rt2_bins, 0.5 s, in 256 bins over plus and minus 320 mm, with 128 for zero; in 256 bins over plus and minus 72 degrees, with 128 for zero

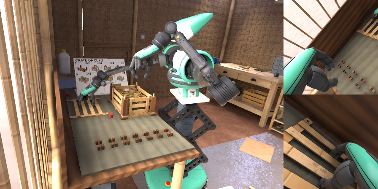R 674 29 27, 1 0 -100, 95 31 1, 61, tips 17 9 125, 21 86 126, 3 86 125, -10 40 66, -21 39 60. L 388 407 333, 0 0 -100, -100 1 0, 25, tips 15 -27 125, 23 -67 125, 7 -66 126, -10 -40 66, -21 -39 59. Base. Camera 507 1180 512, -15 -93 -32, -99 14 8

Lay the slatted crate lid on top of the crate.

0 124 128 154 128 128 128 131 128 128 128 128 128 128 128 128 128 128 128 128 128 128 128 128 128 128 128 128 128 190 128 128 128 128 128 128 128 128 128 128 128 128 128 128 128 128 128 128
